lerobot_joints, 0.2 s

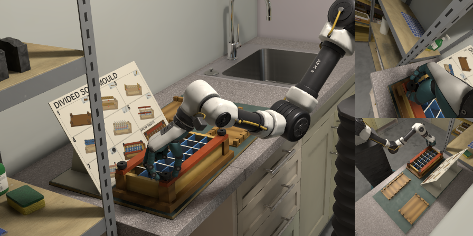R joints 32 10 86 -12 -87 32, 571 -361 113, 0 0 -100, 79 -61 0, 31, tips 15 23 125, 23 70 125, 7 70 125, -10 41 65, -22 39 58. Torso joints 451. Base. Camera 1407 628 815, -62 -68 -39, -73 69 -6
{"j1.pos": 32.2, "j2.pos": 10.2, "j3.pos": 85.7, "j4.pos": -11.6, "j5.pos": -87.1, "j6.pos": 31.8, "grip.pos": 33, "thumb_x.pos": 15.2, "thumb_y.pos": 23.1, "thumb_z.pos": 124.7, "index_x.pos": 23.5, "index_y.pos": 69.5, "index_z.pos": 125.2, "middle_x.pos": 6.5, "middle_y.pos": 69.7, "middle_z.pos": 125.5, "ring_x.pos": -10.1, "ring_y.pos": 40.6, "ring_z.pos": 64.7, "little_x.pos": -21.5, "little_y.pos": 39.4, "little_z.pos": 58.4, "t1.pos": 451.1, "forward.pos": 0.0, "left.pos": 0.0, "turn_left.pos": 0.0}

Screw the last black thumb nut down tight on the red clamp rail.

{"j1.pos": 29.9, "j2.pos": 18.8, "j3.pos": 90.5, "j4.pos": 14.0, "j5.pos": -83.7, "j6.pos": 6.6, "grip.pos": 32, "thumb_x.pos": 15.2, "thumb_y.pos": 23.9, "thumb_z.pos": 124.3, "index_x.pos": 23.4, "index_y.pos": 69.6, "index_z.pos": 125.2, "middle_x.pos": 6.5, "middle_y.pos": 69.6, "middle_z.pos": 125.5, "ring_x.pos": -10.4, "ring_y.pos": 40.5, "ring_z.pos": 65.7, "little_x.pos": -21.4, "little_y.pos": 39.1, "little_z.pos": 59.7, "t1.pos": 451.1, "forward.pos": -0.1, "left.pos": 0.1, "turn_left.pos": 0.0}
